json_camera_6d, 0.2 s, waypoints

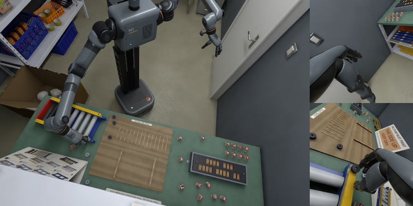R -479 234 1031, -9 42 90, 84 52 -15, 35, tips 17 22 124, 26 77 125, 6 71 124, -13 40 67. L 413 -390 1177, -9 43 90, -85 -51 15, 96, tips 17 13 122, 29 -106 123, 6 -107 125, -18 -107 121. Base. Camera 1178, 9 -43 -90
{"right": {"position": [-0.479, 0.234, 1.031], "rotation": [0.531, -0.747, 0.401, 0.842, 0.517, -0.153], "gripper": 0.035, "thumb": [0.017, 0.022, 0.124], "index": [0.026, 0.077, 0.125], "middle": [0.006, 0.071, 0.124], "ring": [-0.013, 0.040, 0.067]}, "left": {"position": [0.413, -0.390, 1.177], "rotation": [-0.524, 0.747, -0.410, -0.847, -0.509, 0.155], "gripper": 0.096, "thumb": [0.017, 0.013, 0.122], "index": [0.029, -0.106, 0.123], "middle": [0.006, -0.107, 0.125], "ring": [-0.018, -0.107, 0.121]}, "base": [0.000, 0.000, 0.000]}

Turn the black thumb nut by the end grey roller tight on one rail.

{"right": {"position": [-0.454, 0.246, 1.028], "rotation": [0.534, -0.744, 0.403, 0.840, 0.520, -0.153], "gripper": 0.032, "thumb": [0.017, 0.022, 0.124], "index": [0.025, 0.070, 0.125], "middle": [0.006, 0.072, 0.124], "ring": [-0.013, 0.040, 0.067]}, "left": {"position": [0.412, -0.390, 1.176], "rotation": [-0.524, 0.747, -0.410, -0.847, -0.508, 0.156], "gripper": 0.096, "thumb": [0.017, 0.013, 0.122], "index": [0.029, -0.106, 0.123], "middle": [0.006, -0.107, 0.125], "ring": [-0.018, -0.107, 0.121]}, "base": [0.000, 0.000, -0.003]}
